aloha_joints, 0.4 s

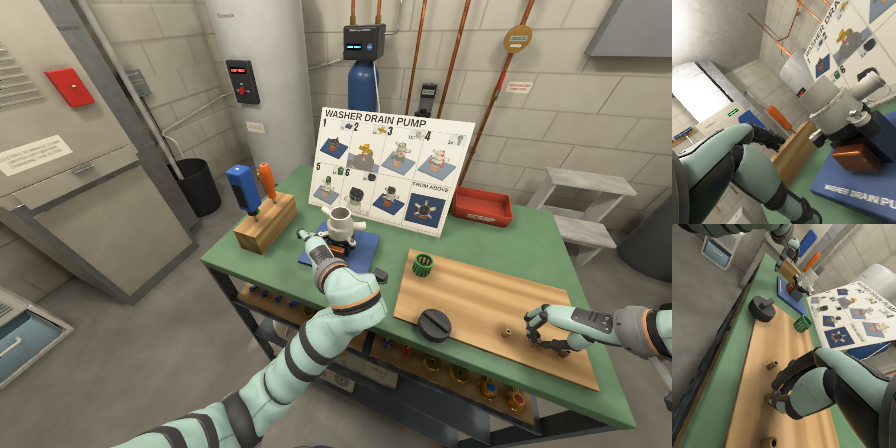R joints 87 108 -100 132 103 -28 -5, 395 -305 38, 0 0 -100, 68 73 0, 4, tips 13 31 104, 20 48 105, 5 47 105. L joints 33 -2 -33 116 -18 -129 99, 498 132 79, 46 36 -81, -58 -57 -59, 81, tips 13 11 103, 20 -89 104, 6 -90 106. Torso joints 194. Base. Head 10 32. Camera 180 13 478, 72 14 -68, 17 -99 -3
[0.573, -0.033, -0.573, 2.020, -0.316, -2.259, 1.724, 1.00, 0.013, 0.011, 0.103, 0.020, -0.089, 0.104, 0.006, -0.090, 0.106, 1.521, 1.888, -1.741, 2.297, 1.803, -0.495, -0.095, 0.05, 0.013, 0.031, 0.104, 0.020, 0.048, 0.105, 0.005, 0.047, 0.105, 0.194, 0.000, 0.000, 0.000, 0.170, 0.560]

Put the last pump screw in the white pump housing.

[0.573, -0.033, -0.573, 2.020, -0.316, -2.259, 1.724, 1.00, 0.013, 0.011, 0.103, 0.020, -0.089, 0.105, 0.006, -0.090, 0.105, 1.552, 1.919, -1.707, 2.307, 1.887, -0.559, -0.110, 0.02, 0.013, 0.032, 0.103, 0.019, 0.047, 0.104, 0.005, 0.047, 0.104, 0.194, 0.000, 0.000, 0.000, 0.170, 0.560]
